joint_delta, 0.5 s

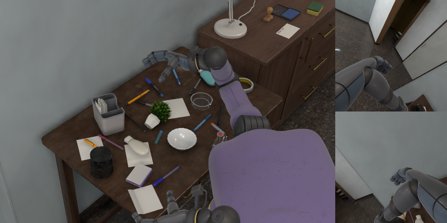R joints 18 77 56 140 70 -98 118, 403 -426 444, 83 40 -40, 42 -91 -2, 83, tips 17 -11 104, 26 92 107, 7 92 107. L joints 102 37 -47 142 -115 99 -21, 430 76 399, 37 -85 -37, -82 -48 31, 83, tips 17 11 104, 26 -92 107, 7 -92 107. Torso joints 233. Camera 490 795 1391, -8 -73 -68, -100 8 4

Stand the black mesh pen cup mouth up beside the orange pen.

R587479410499478478488500 L479500499496487495489500 T520
